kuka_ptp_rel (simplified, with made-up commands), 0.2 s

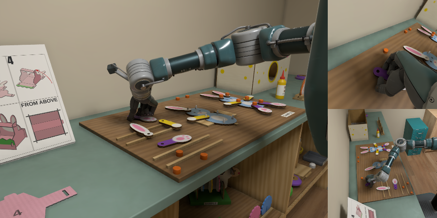R joints 82 21 -100 73 -135 83 -45, 700 -101 10, 31 13 -94, 40 -92 1, 11, tips 17 28 108, 17 66 109, 6 44 74, -10 41 66, -21 39 60. Torso joints 617. Base. Camera 19 417 312, 69 -66 -30, -69 -72 1

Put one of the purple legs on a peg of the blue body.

PTP_REL {A1 0.01, A2 0.02, A3 0.00, A4 0.06, A5 -0.01, A6 0.03, A7 0.03}
GRIP(8.9)
SET_thumb({thumb_x -0.3, thumb_y 0.0, thumb_z -1.9})
SET_index({index_x 0.6, index_y -4.2, index_z -2.4})
SET_middle({middle_x 0.0, middle_y -0.1, middle_z -2.5})
SET_ring({ring_x 0.0, ring_y 0.0, ring_z -2.7})
SET_little({little_x -0.3, little_y 0.0, little_z -2.0})
